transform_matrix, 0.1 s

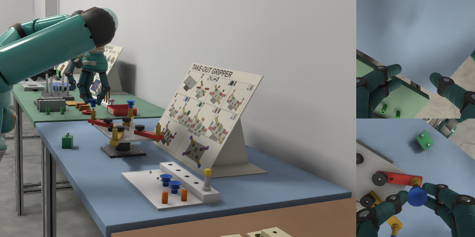R 412 59 995, -1 4 -100, -69 72 3, 19, tips 0 -18 146, 12 18 147, -12 18 147. L 392 334 1005, 0 0 -100, -78 -63 0, 41, tips 0 30 145, 12 -29 146, -12 -29 146. Base. Camera 250 -1367 1217, 29 94 -19, 96 -29 5
right matrix: -0.721 -0.693 -0.008 0.412 -0.693 0.720 0.036 0.059 -0.019 0.032 -0.999 0.995; gripper: 0.019; thumb: 0.000 -0.018 0.146; index: 0.012 0.018 0.147; middle: -0.012 0.018 0.147
left matrix: 0.627 -0.779 -0.004 0.392 -0.779 -0.627 0.002 0.334 -0.004 0.002 -1.000 1.005; gripper: 0.041; thumb: 0.000 0.030 0.145; index: 0.012 -0.029 0.146; middle: -0.012 -0.029 0.146
base: 0.000 0.000 0.000

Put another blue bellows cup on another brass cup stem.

right matrix: -0.721 -0.692 -0.010 0.413 -0.692 0.720 0.046 0.059 -0.025 0.040 -0.999 0.992; gripper: 0.003; thumb: 0.000 -0.012 0.144; index: 0.012 0.013 0.146; middle: -0.012 0.012 0.146
left matrix: 0.627 -0.779 -0.004 0.392 -0.779 -0.627 0.002 0.335 -0.004 0.002 -1.000 1.005; thumb: 0.000 0.029 0.146; middle: -0.012 -0.028 0.147
